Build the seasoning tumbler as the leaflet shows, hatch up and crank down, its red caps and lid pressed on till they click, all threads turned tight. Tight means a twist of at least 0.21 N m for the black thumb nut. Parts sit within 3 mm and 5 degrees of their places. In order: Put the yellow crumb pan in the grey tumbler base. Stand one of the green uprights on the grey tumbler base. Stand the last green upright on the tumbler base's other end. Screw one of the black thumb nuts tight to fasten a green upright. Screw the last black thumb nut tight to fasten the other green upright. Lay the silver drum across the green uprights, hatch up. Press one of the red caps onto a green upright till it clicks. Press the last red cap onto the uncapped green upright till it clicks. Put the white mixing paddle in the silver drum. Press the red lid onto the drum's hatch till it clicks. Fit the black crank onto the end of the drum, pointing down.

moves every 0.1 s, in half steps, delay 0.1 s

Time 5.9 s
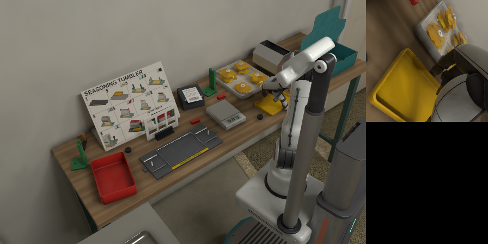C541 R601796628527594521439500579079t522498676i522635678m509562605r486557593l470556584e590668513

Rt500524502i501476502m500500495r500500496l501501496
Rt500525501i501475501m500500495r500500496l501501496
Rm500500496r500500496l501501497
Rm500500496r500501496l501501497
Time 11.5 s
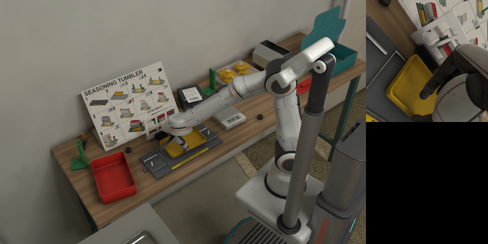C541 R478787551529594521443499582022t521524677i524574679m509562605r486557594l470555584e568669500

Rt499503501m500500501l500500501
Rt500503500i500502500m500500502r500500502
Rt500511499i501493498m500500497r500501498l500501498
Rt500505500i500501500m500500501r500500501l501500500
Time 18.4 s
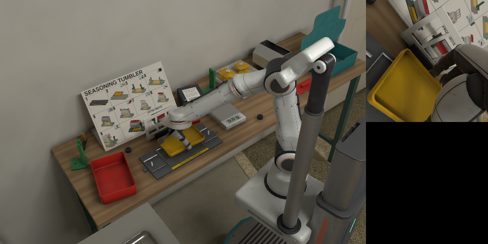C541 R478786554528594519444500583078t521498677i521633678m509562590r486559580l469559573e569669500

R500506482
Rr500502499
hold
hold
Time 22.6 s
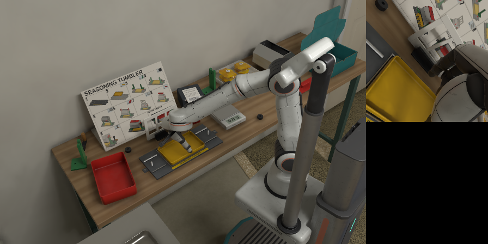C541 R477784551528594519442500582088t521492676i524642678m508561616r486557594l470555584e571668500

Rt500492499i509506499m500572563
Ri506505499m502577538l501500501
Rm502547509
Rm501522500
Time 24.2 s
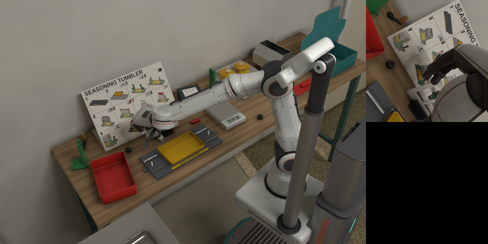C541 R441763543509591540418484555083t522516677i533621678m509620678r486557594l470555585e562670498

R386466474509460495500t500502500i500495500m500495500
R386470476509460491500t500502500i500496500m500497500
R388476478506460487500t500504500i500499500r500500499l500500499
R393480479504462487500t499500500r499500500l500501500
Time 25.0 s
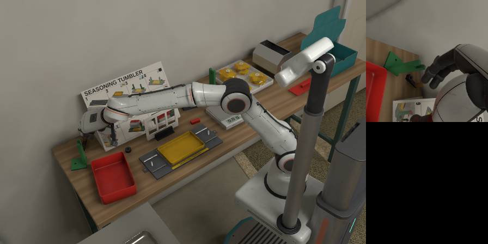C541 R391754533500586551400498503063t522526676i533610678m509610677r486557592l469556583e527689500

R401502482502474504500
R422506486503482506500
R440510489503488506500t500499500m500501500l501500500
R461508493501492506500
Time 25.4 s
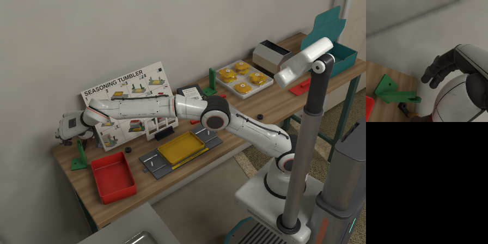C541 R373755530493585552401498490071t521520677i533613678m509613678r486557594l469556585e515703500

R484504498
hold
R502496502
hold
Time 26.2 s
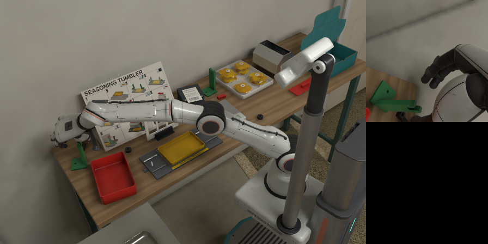C541 R369761531491585552401497487062t521525677i533608678m509608678r486557594l470556585e511709501

R501546522t500511500i500488500m500488500
R499544524t500503500i500494500m500495500
R499538524t500503500i500496500m500495500
R501530520t500499500m501500500
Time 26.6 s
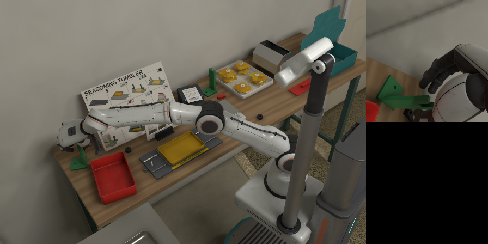C541 R368771535491585552401497487042t521534677i533597678m509598678r486557594l470556585e511710503

R500524514t500507498i500496499m500497499r500500498l500500499
R501516510t500502500i500497500m500498500r500499500l500499500
R501512508t500504500i500495500m500496500r500499500
Rt500502501m500496501r500500501
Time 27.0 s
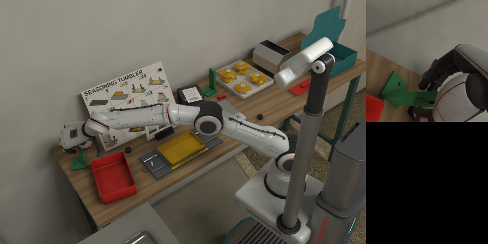C541 R368776538490585552401497487035t521537676i533593678m509595678r486556594l469555585e510712504

Rt500504500i500495500m500496500l501500500
R504496501t500505500i500495500m500495500
Rt500505500i500495500m500495500
Rt500504500i500495500m500495500
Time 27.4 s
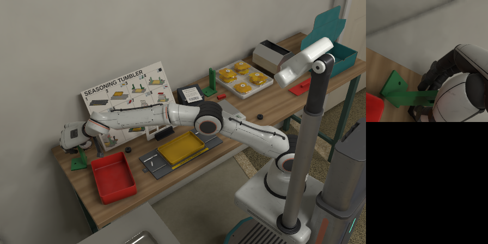C541 R368776538490585552401497487025t522542677i533587678m509590678r486557594l470555585e510712504

R502496500t500504500i500495500m500495500
Rt500505500i500495500m500495500
Rt500505500i500494500m500495500
Rt500505500i500494500m500495500
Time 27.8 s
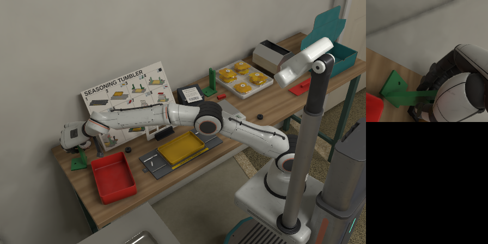C541 R368776538490585552401497487012t522548677i534581678m509583678r486557594l470555585e510712504

Rt500505500i500494500m500495500
Rt500502499i500498499m500499499
Rt501513496i498493497m500495497r500501498l500501498
Rt502525491i497488495m499490495r500500496l501500496
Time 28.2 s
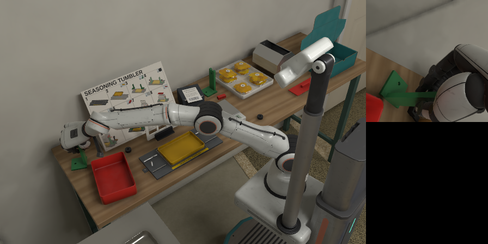C541 R368776538490585552401497487009t522549677i534578679m509581678r486557594l470555585e510712504

Rt503531488i496484494m499486493r500500496l501501496
Rr500500496l501501496
Ri497484493m499486493r500500496l501501496
Rr500501496
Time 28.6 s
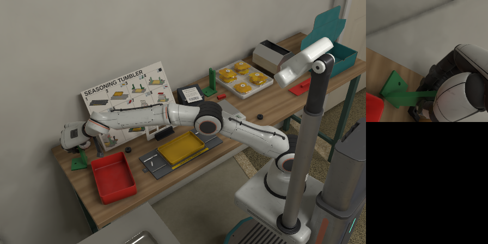C541 R368776538490585552401497487006t521551676i533578678m509579677r486557589l470557580e510712504

Rr500501496l500501497
Ri496484494r500501496l500501497
R504494499
Rr499501496l500501497
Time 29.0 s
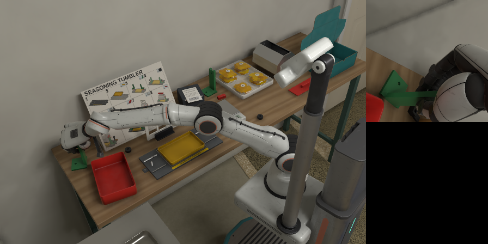C541 R368776538490585552401497487006t522551676i534577678m509579677r486558583l470558575e510712504

hold
hold
R504478499t504530488r500502498l500501499
R504460499
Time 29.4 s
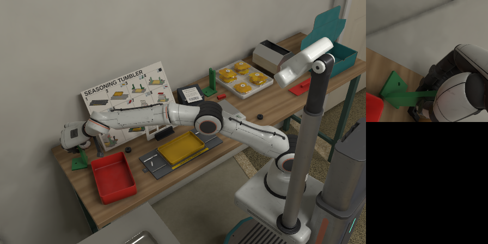C541 R368775538491585552401497487006t522551676i534578678m509580677r486559580l469559573e510711504

R502442500500498500500
R500432500500496500500
R502418500500492502500
R512414498500488502500
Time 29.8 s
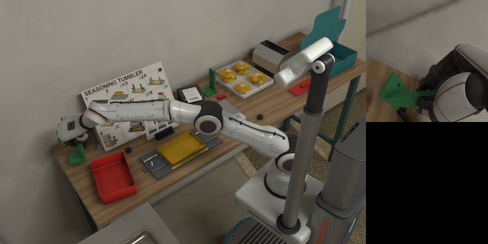C541 R367763538489585552401497485006t522552676i534578679m509580677r486560580l469560573e510711504

R532434500500488500500
R550462498498490500500
R564476496498490500500
R576482496498488500500
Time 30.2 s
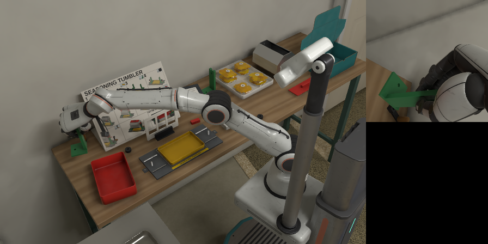C541 R376751538483585551403496475006t522552676i534578679m509580677r486560580l469560573e521696505

R586488497498488500500
R600492497498484500500
R612492496498482500500
R621492497498480498500
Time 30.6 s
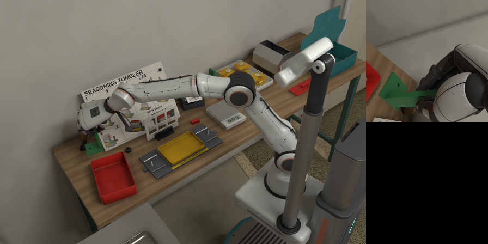C541 R394749537477584548406494465006t522552676i534578679m509580677r486560580l469560572e537682505

R625494496498480498500
R628496496498482498500
R630498496498484496500
R630502496498488496500
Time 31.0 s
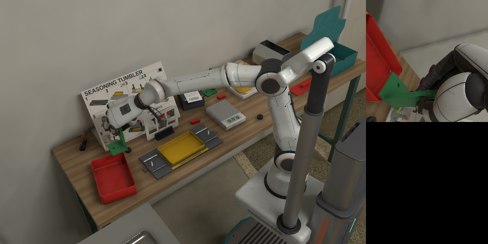C541 R424749536468584544413493450006t522552676i534578679m509580677r486560580l469560572e568669502

R630504496498492496500
R620512495
R602526495
R578542498
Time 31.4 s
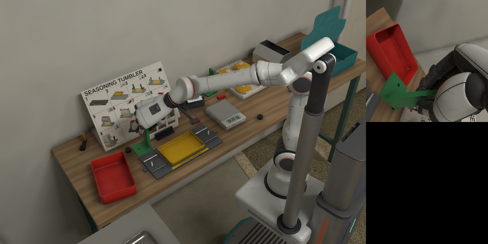C541 R449752534467584542415493447006t522552676i534578679m509580677r486560580l469560572e590667496

R546548500
R522548501
R508538501
R504524499t504529489i496483493r499501499
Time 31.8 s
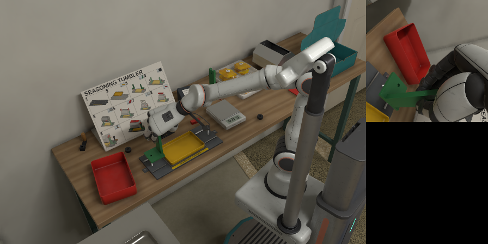C541 R456762534468585542415494447006t522552676i534578679m509580677r486560580l469560572e592667495

R502510500
hold
hold
hold
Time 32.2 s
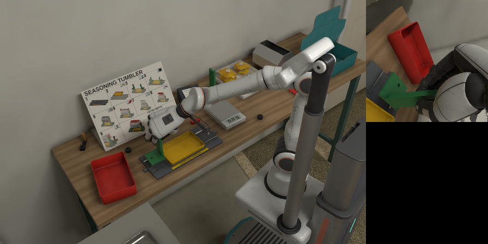C541 R456764534468585542415494447006t522552676i534578679m509580677r485561579l469560572e591667495

hold
hold
R500498500
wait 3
R502498502498496500500
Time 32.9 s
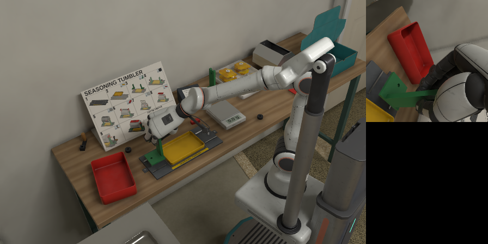C541 R456764534468585542415494447006t522552676i534578679m509580677r485561579l469560572e591667495

R502500504496494502500
R502502504496496502500
R502504502498498502500
R502502500
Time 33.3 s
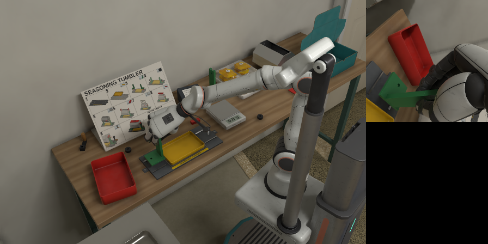C541 R456764534466586539417492445006t522552676i534578679m509580677r485561579l469560572e590667496

hold
hold
R502500500
R502504500
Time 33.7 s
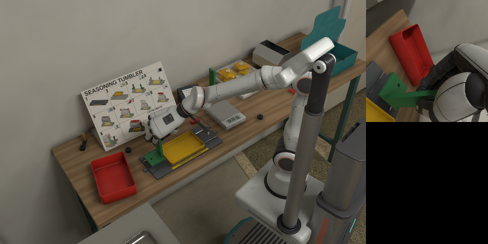C541 R456765534466585539417492445006t522552676i534578679m509580677r485561579l469560572e590667496

R502506502498498500500
R502506502
R502508500
R502508500
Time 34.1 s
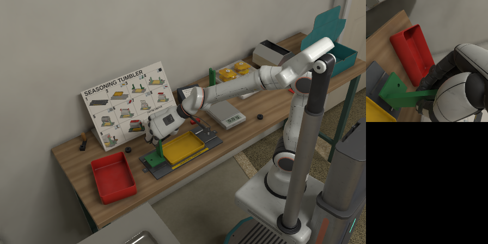C541 R456767534466586538417492444006t522552676i534578679m509580677r485561579l469560572e588667496

R502508500
R502508502
R502508500
R502508500
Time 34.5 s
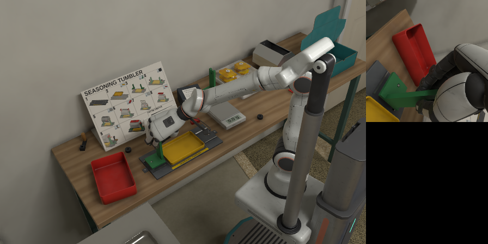C541 R455769534466586538417492444006t522552676i534578679m509580677r485561579l469560572e587667497

R502508500
R504508501
R504508501
R502508500
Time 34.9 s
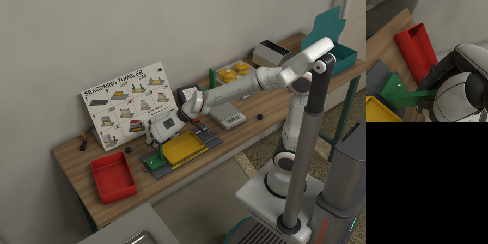C541 R456772534466586538417492444006t522552676i534578679m509580677r485561579l469560572e586667497

R502504500
R502500500
hold
Ri496482492m499487494r500501500
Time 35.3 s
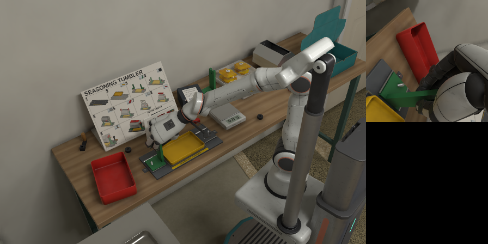C541 R456773534466586538417492444006t522552676i534578679m509580677r485561579l469560572e586667497

hold
R502500502t502515495i498491496m499493497
Rt499500500i500500501m499500500r500499500
Rt500499500i500501500m500501500
Rt500499500i500501500m500501500
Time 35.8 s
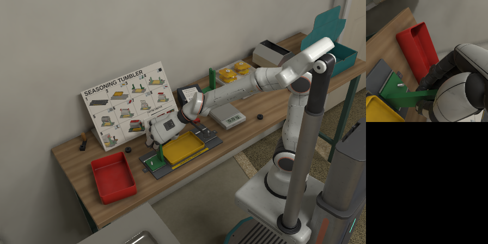C541 R456773534465586538417492444009t522550676i534579679m509581678r486560580l469560572e586667497

Rt500498499i500502499m500502499
Rt500498500i500502500m500503500
R502498500t500495500i500508499m500505500r500498503l501497503
Rt500498500i500506499m500503500r500498509l500498504
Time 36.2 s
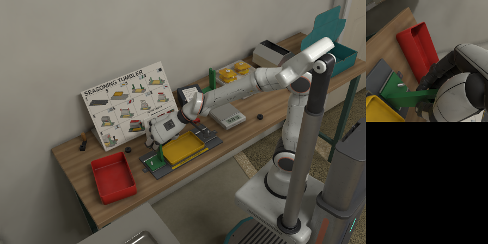C541 R456773534466586538417492444015t521547676i534583678m509585678r486559580l469559573e586667497

Rl501497508
Rt500501500i500500501r500499505l501499505
R502490500t500497500i500503500m500504500r500500503
R505476495r500500503l501500502
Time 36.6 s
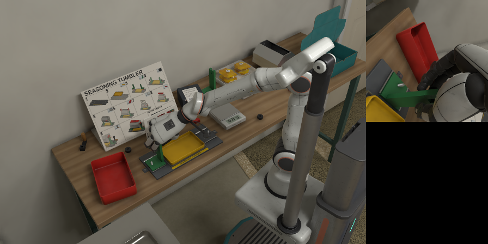C541 R456773534466586538417492444019t521546676i534587678m509586678r486557589l469556580e586667497

R509462493t500497501r500500503l500500502
R511454491r500500503l500500502
R513450494500502498500t500499500i500501500m500501500r500500503l500500503
R516450500500506498500t500499500
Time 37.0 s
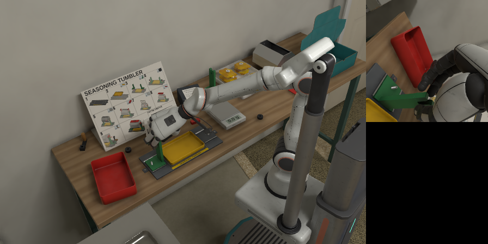C541 R458763532466586538417492445026t521543677i534590678m509590678r486557593l469556583e593667494

R520454516498512498500
R529460537494522497500
R535472556491532495500
R539482570491538493500
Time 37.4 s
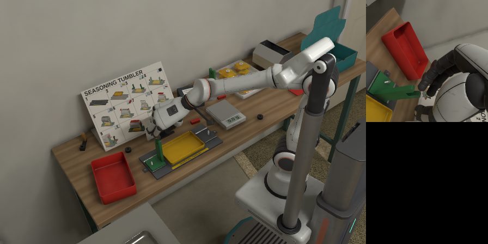C541 R464755540474588540409492459027t521542677i534591678m509591678r486557594l469556584e599668491

R540488574491542493500
R537492572489544495500
R535494568490544497500
R533496568489546495500
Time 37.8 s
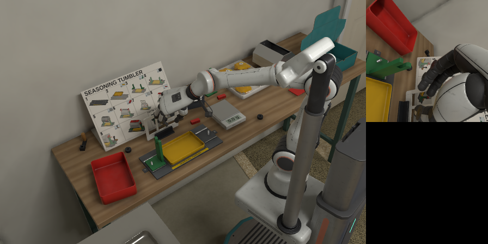C541 R471753553487592538401492486027t521542677i534591678m509591678r486557594l469556584e599668490

R533496568490546497500
R533498566492546503500
R534498562493546509500
R533498556498544512500
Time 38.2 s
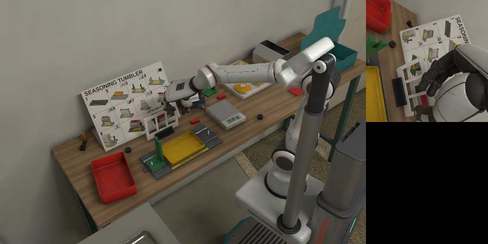C541 R480753569499595531404490526027t521542677i534591678m509591678r486557594l469556584e598668489

R531500551500540514500
R528502545500536516500
R525502541500532516500
R525502539500530516500
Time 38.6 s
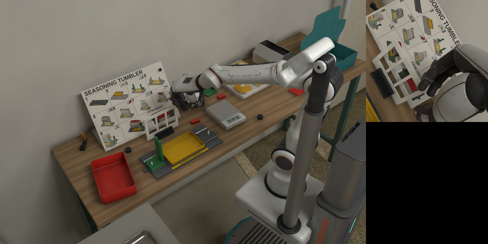C541 R486753579495595530416480551027t521542677i534591678m509591678r486557594l469556584e599668488

R523500537500530516500
R523500537500528516500
R523500537498528516500
R525502539496530517500
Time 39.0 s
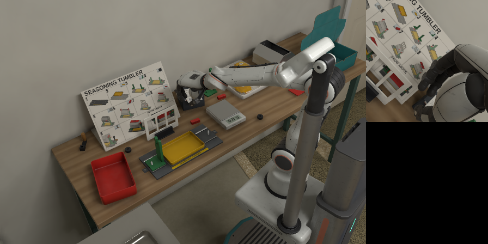C541 R489752586490595530430472566027t521542677i534591678m509591678r486557594l469556584e599668487

R530504547494536519500
R535502556491544521500
R536502564487548522500
R539502572484552520500
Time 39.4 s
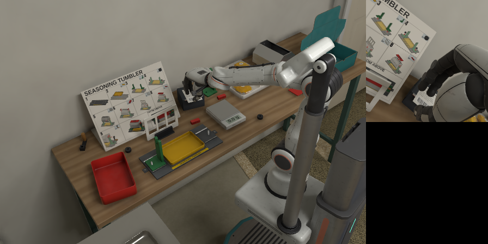C541 R495753597483595527458468585027t521542677i534591678m509591678r486557594l469556584e597668487

R542504575480556519500
R542502577478556515500
R544504579475558513500
R542506577477558511500
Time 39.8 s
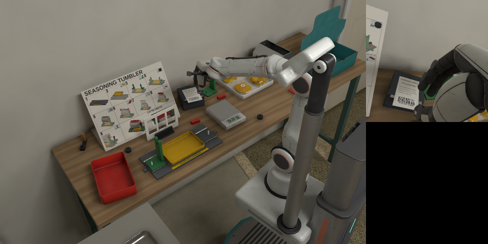C541 R505753615479596518506483598028t521542677i534591678m509591678r486557594l469556584e587667497

R545506581479560509500
R545506583483562508500
R547506587489560509500
R552508590495560509500
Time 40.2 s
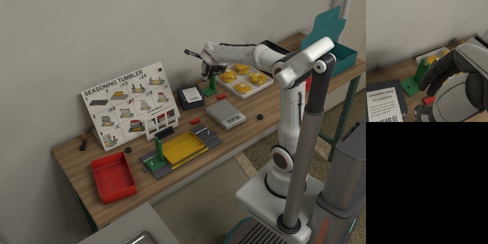C541 R513754631478597515544496590028t521542677i534591678m509591678r486557594l469556584e579668507

R552508592499558510500
R548508589503552510500
R544508577505542505500
R536508562504530503500
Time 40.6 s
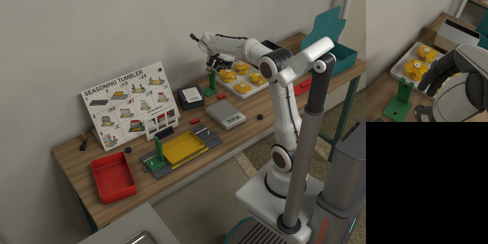C541 R525755653479595524579502562028t521542677i534591678m509591678r486557594l469556584e569674526

R523506541504518501500
hold
R502500500502502500500
hold
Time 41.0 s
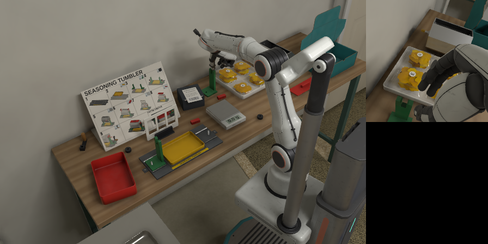C541 R529756659480594527583502555028t521542677i534591678m509591678r486557594l469556584e567676531

hold
hold
hold
R500498498
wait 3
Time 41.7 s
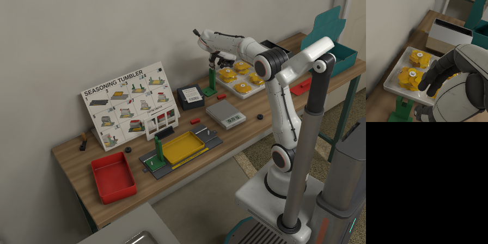C541 R528756659480594528583502555028t521542677i534591678m509591678r486557594l469556584e567676531

R495514507
R488532516
R484546518
R486546516
R488544514
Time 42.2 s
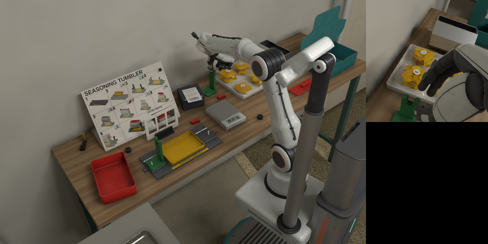C541 R525764662480594527583502555028t521542677i534591678m509591678r486557594l469556584e564679536

R492540513500498502500
R493532509
R495526507t500503500i500498500m500498500
R497518504t500506500i500496500m500496500
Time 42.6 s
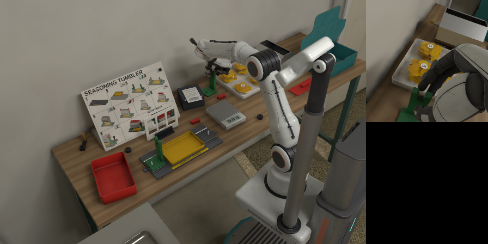C541 R523772665479594527583502556028t521542677i534591678m509591678r486557594l469556584e562681539

R498514502m500496500
R500506500t500505500i500496500m500495500
Rt500505500i500496500m500495500
Rt500505500i500496500m500495500
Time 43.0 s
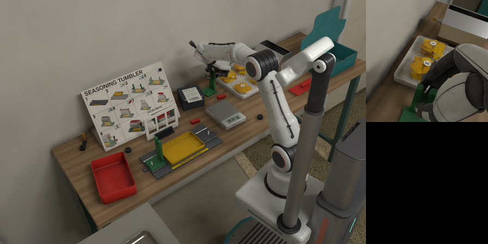C541 R522775665479594527583502556017t521548677i534586678m509586678r486557594l469556584e561683541

Rt500505500i500496500m500495500
Rt500500499i500496500m500501500
Ri500496501m500501500
Rt500502499i499500500m500499499
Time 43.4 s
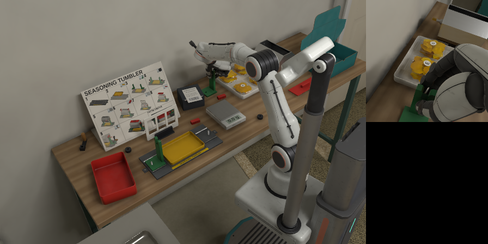C541 R522775665479594527583502556010t521550677i534581678m509583678r486557594l469556584e561683541

Rt501514497i498496498m499493498r500500498l501500499
Rt503525492i498491496m499488495r500500496l501501496
Rt504532488i498486494m499485493r500500496
Rt503530488m499485493r500500496l501501496
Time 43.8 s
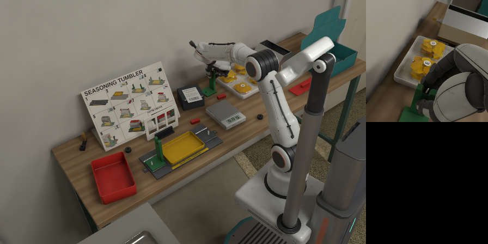C541 R522775665479594527583502556007t521553676i533581678m509582678r486558592l470556583e561683541

Rr500500496l501501497
Rr500500496l501501497
R502496500r500501496l500501497
hold
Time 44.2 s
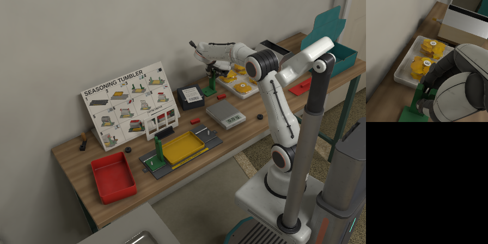C541 R522775666479594527583502556006t521554676i534580677m509581678r486558586l470558578e561683541

Rr500501496l500501497
hold
Rr500501496l500501497
R502488498
